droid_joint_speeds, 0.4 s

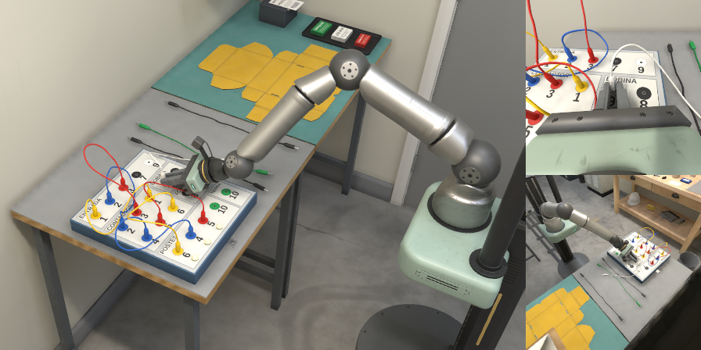R joints 2 61 35 89 31 -36 129, 768 255 57, 86 19 -47, 21 -98 0, 11. Torso joints 493. Camera -1 1363 1284, 30 -68 -67, -89 -45 6

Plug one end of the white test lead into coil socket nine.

[-0.01, 0.07, 0.00, -0.02, -0.04, -0.02, 0.02, 1.00, -0.002]
